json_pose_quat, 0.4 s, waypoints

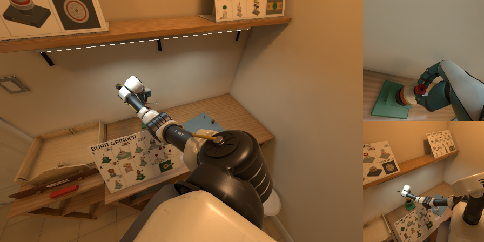R 636 -463 224, 0 1 -100, 55 -83 -1, 19, tips 14 29 124, 24 63 126, 7 62 125, -9 40 59, -21 40 54. Base. Head -55 49. Camera 38 -69 772, 38 -54 -75, -82 -58 0
{"arm": {"position": [0.636, -0.463, 0.224], "rotation": [0.003, -0.958, -0.288, -0.001], "gripper": 0.019, "thumb": [0.014, 0.029, 0.124], "index": [0.024, 0.063, 0.126], "middle": [0.007, 0.062, 0.125], "ring": [-0.009, 0.040, 0.059], "little": [-0.021, 0.040, 0.054]}, "base": [0.000, 0.000, 0.000], "head": [-0.955, 0.847]}

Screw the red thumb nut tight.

{"arm": {"position": [0.636, -0.462, 0.224], "rotation": [0.000, -0.981, -0.193, -0.001], "gripper": 0.026, "thumb": [0.014, 0.024, 0.124], "index": [0.024, 0.067, 0.126], "middle": [0.007, 0.067, 0.125], "ring": [-0.009, 0.040, 0.061], "little": [-0.021, 0.040, 0.055]}}
